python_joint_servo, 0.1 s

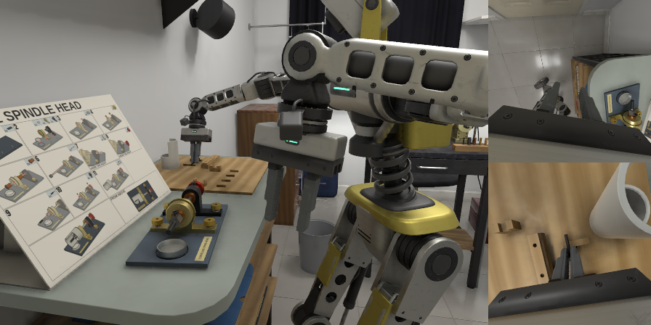R joints 83 76 -103 51 -58 75 -97, 408 -585 888, 15 31 -94, 90 -43 0, 4. L joints 100 82 -88 128 -87 93 92, 352 320 1030, 15 0 -99, 72 -69 11, 37. Torso joints 424. Base. Camera 503 747 1229, -20 -94 -26, -98 22 -2
right.servo_j([1.445, 1.328, -1.799, 0.888, -1.008, 1.308, -1.693])
right.gripper.move(0.004)
left.servo_j([1.748, 1.425, -1.531, 2.228, -1.525, 1.620, 1.613])
left.gripper.move(0.037)
torso.move(0.424)
base.move(0.000, 0.000, 0.000)

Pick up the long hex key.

right.servo_j([1.464, 1.337, -1.794, 0.899, -1.023, 1.324, -1.682])
right.gripper.move(0.000)
